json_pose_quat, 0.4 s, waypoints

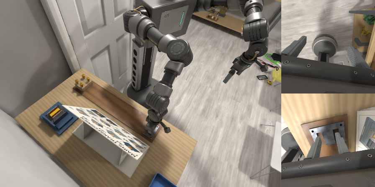R 562 -416 47, 0 0 -100, 40 -92 0, 38. L 612 70 279, 0 0 -100, 0 -100 0, 110. Base. Camera 785 -710 901, -45 36 -82, 54 84 7
{"right": {"position": [0.562, -0.416, 0.047], "rotation": [0.001, -0.979, -0.203, 0.001], "gripper": 0.038}, "left": {"position": [0.612, 0.070, 0.279], "rotation": [0.000, -1.000, 0.000, 0.000], "gripper": 0.110}, "base": [0.000, 0.000, 0.000]}

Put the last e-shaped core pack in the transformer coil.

{"right": {"position": [0.561, -0.417, 0.021], "rotation": [-0.001, -0.979, -0.203, -0.001]}, "left": {"position": [0.611, 0.070, 0.279]}}
